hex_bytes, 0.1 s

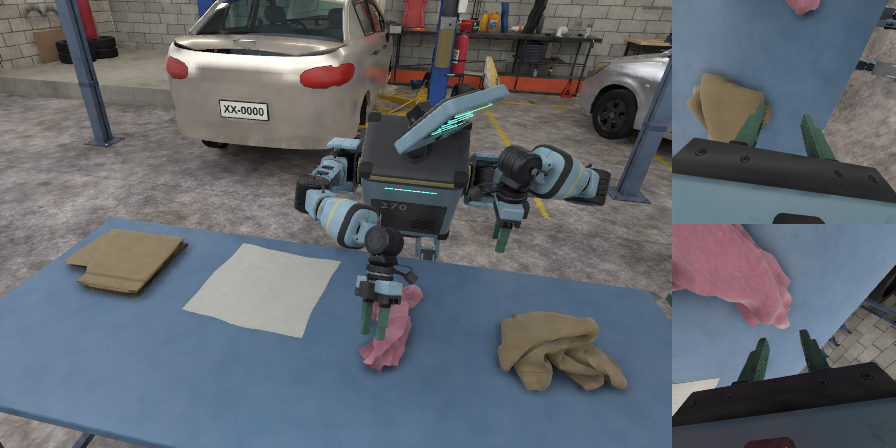R 98 687 676, -12 83 -55, 56 -40 -73, 43. L 419 549 855, 1 100 2, 20 -2 98, 50. Base. Camera 1588, 1 51 86, 100 -2 0

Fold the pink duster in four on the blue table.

7BE78F7408708638409A98008008008008008008B1800800800
